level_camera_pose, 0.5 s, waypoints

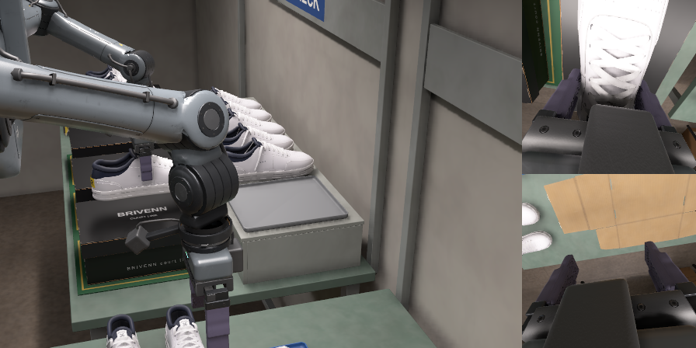R -72 570 768, 0 100 0, 28 0 -96, 94. L -317 756 1684, 0 100 0, 31 0 -95, 74. Base. Camera 1004, 0 42 91, 100 0 0
R482642442500600500528500404094 L421689671500600500531500405074 B500500500

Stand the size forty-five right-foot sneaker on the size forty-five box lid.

L420702651500600500530500404064
